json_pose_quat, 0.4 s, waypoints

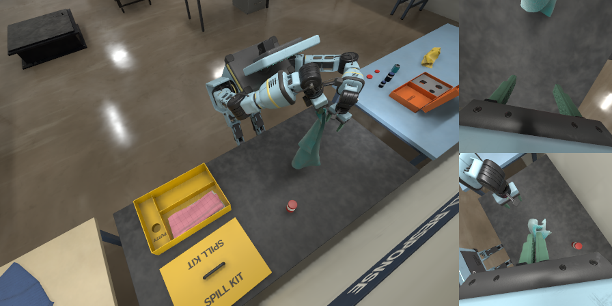R 555 -35 1310, 17 43 -88, 94 -34 2, 5. L 526 222 1010, 0 0 -100, -100 1 0, 76. Base. Camera 902 -655 1973, -48 24 -85, 52 85 -6
{"right": {"position": [0.555, -0.035, 1.310], "rotation": [0.132, -0.792, -0.561, -0.201], "gripper": 0.005}, "left": {"position": [0.526, 0.222, 1.010], "rotation": [0.001, -0.704, 0.710, 0.001], "gripper": 0.076}, "base": [0.000, 0.000, 0.000]}

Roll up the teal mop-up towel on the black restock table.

{"right": {"position": [0.555, -0.109, 1.250], "rotation": [0.097, -0.781, -0.593, -0.172], "gripper": 0.004}, "left": {"position": [0.530, 0.193, 1.005]}}
